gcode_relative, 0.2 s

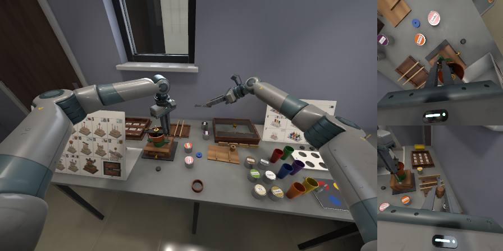R 854 -51 270, 32 75 -57, 92 -39 0, 27. L 672 187 185, 0 0 -100, -83 56 0, 13. Base. Camera 144 9 641, 78 8 -62, 10 -100 0

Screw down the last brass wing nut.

T1 G91 G1 X0.0 Y0.0 Z0.0 A0.0 B0.0 C0.0 S0.2
T2 G91 G1 X0.3 Y-0.1 Z0.0 A0.0 B0.0 C-24.5 S0.0
